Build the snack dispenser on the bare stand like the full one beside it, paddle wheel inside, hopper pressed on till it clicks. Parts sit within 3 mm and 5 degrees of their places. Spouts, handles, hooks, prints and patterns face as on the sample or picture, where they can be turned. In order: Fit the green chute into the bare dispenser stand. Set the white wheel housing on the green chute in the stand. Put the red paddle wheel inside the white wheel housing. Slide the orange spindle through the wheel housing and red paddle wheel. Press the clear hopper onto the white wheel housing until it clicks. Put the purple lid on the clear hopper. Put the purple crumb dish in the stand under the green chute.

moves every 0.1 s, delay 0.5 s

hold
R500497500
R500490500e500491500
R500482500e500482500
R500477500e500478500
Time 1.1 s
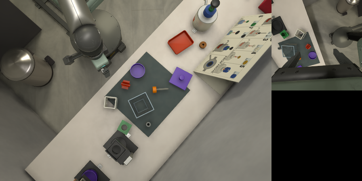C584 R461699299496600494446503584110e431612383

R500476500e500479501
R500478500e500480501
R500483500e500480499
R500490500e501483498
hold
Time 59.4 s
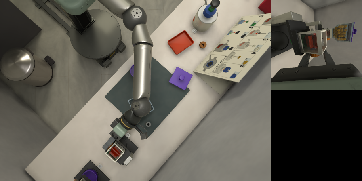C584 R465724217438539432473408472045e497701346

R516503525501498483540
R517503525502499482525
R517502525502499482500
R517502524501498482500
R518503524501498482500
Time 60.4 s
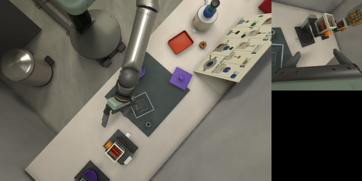C584 R474725243473566430431436466110e507666369

R520507519502498484500e497491507
R522508517501498483500e510507511
R522509514500498483500e513512509
R521509510500498483500e511513505
R520509507500498485500
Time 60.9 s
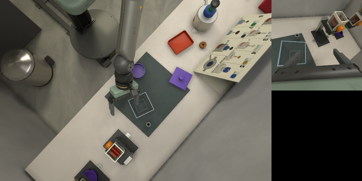C584 R485728256500572431415463462110e495637372

R514509504501499489500
R509506502501499493500
R504503500500499496500
hold
hold
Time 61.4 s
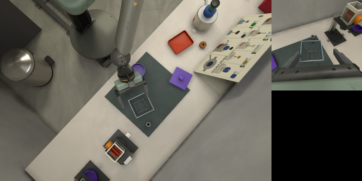C584 R497733264525569432409491458110e498639375

R503509494
R506519488
R509526483
R509527482
R507523486
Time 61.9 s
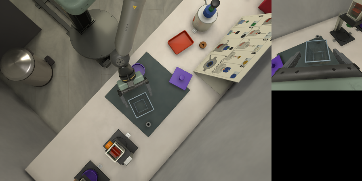C584 R500735264532567433410500457110e499642375

R504514491
R502506496
hold
R500500500
R500499500500500500467
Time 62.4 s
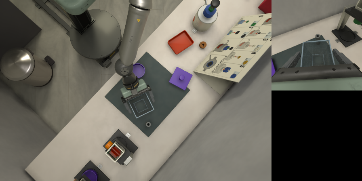C584 R504747257532567433410500457110e502652368

hold
hold
R500500500
hold
hold
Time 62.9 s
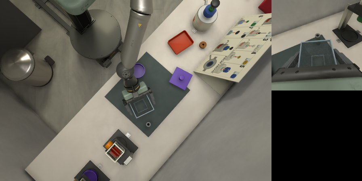C584 R505749255532567433410500457105e503656366

R500489500
R499476499
R497463494500498500500
R494454488500495500500
R490451482500493500500
R488452478500493500500e474473487
R487454475500493500500e476480486
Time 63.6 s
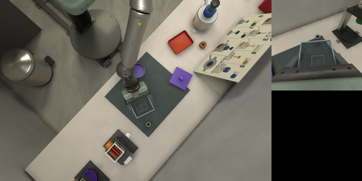C584 R505746255532567433410500457092e502655366

R486455474500493500500e476484484
R484456472500493500500e477489482
R484457471500493500500e479495480
R483461468500493500500
R480466465500493499500
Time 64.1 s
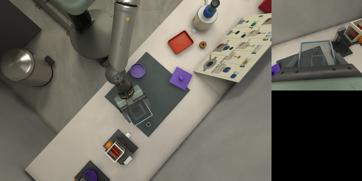C584 R500721246539567436415500448092e490638362

R478474460499492499500
R477481458499492500500
R477490458500493500500
R479498462500494499500
R486506474499496499500
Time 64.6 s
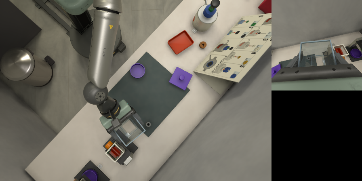C584 R491698230547567443422500437092e478633351

R494510487
R500506496499499500500
R500502499
hold
hold
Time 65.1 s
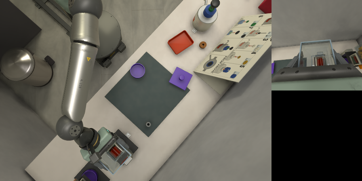C584 R479692208554567450431501427092e460645329

hold
hold
R500503500
R500507500
R500508500
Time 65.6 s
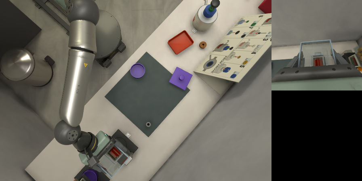C584 R478694207555567450432500426092e457649326

R500508500
R500507500
R500506500
R500503500
R500502500
hold
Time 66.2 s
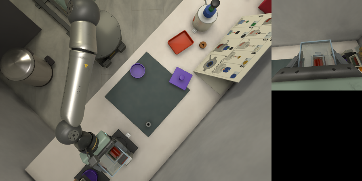C584 R478697207555567449432500426092e458650326

hold
R500509499501500501500
R500515499501500502500
R500521499
R500525498502500503500
R500526498
R500526498
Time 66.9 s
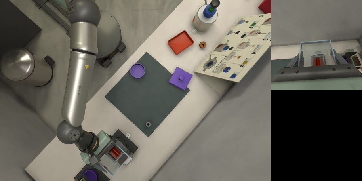C584 R478699207555567449432500426092e458651325

hold
hold
R500519498
R500513499501500501500
R500506500500500500500
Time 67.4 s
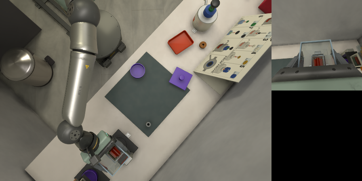C584 R478699207554567450432500426093e458652325

R500500500
R500497500
R500494500
hold
hold
hold
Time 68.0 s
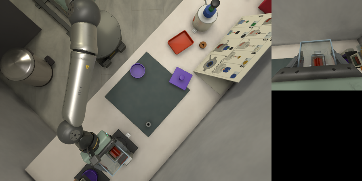C584 R478700207554567450432500426092e458651325

R500501500
R500503500
R500504500
R500503500500500500517
hold
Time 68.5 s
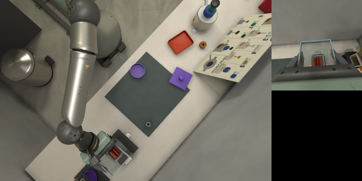C584 R478698207554568450432500426092e458651326

hold
hold
hold
hold
R496491504
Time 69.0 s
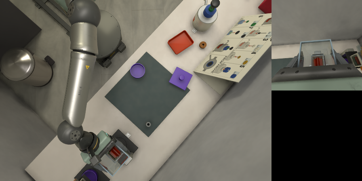C584 R478700207554568450432500426106e458651325

R493479507
R490469510
R491467513
R503474521500500499500
R518484528499500499460e520476527
R529492534499499500460e527477534
R535495539499499500460
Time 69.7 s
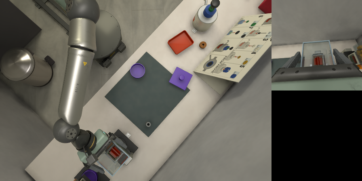C584 R476693209554567450432499426109e458648327

R536499541499499500500
R537504541499499500460
R536509540499499499467
R535513539499499499500
R534518538
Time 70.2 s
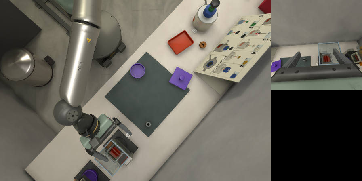C584 R484683223555566449433499426109e465635339

R534523537499499500500e514494529
R533526536e515498526
R532528535499499500500e513499523
R531529534499499499500e513502520
R530531533499500499500e516505519
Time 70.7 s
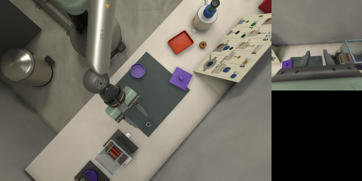C584 R504687245557564448434498425044e475623360

R529534532499500499500e519510518
R528535531498499499500
R526537529
R525540528499499500500
R524542527499499500500
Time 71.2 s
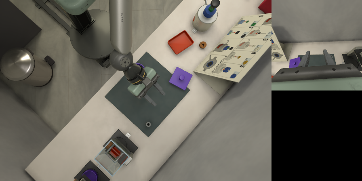C584 R521702265558562448435497424044e482622374

R524542526498499499500
R523543525
R522543525
R521541524499499499500
R520538522498499499500
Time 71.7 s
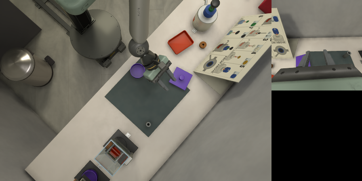C584 R536723281559560447436496423044e494631383

R515528516
R509517510
R504508505
hold
hold
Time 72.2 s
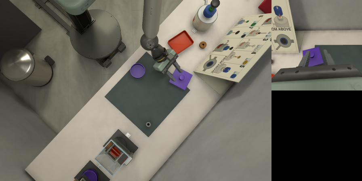C584 R548746295561558446437495423044e508650393

hold
R504506496
R508512492499500500500
R511518489498500500500
R512519489
R510516492
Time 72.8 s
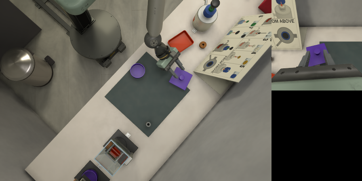C584 R552753299561558446437494423044e512658397

R506509495
R502504498
R501501499
hold
R500500500500500500470
